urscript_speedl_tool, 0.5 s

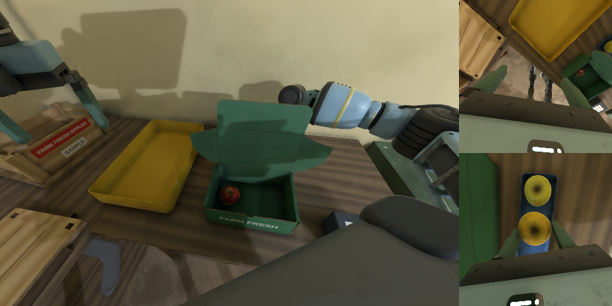R 124 413 445, -34 94 -4, -13 0 99, 63. L -294 163 220, 0 100 0, 94 0 34, 110. Base. Head -20 46. Camera 504, 0 72 70, 100 0 0

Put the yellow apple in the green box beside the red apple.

speedl(in_tool([0.009, 0.000, -0.021, 0.00, 0.00, 0.00]), a=5) # right
rq_move(117) # right
speedl(in_tool([0.000, 0.000, 0.000, 0.00, 0.00, 0.00]), a=5) # left
rq_move(0) # left
set_base([0.000, 0.000, 0.000])
set_head([0.00, 0.00])
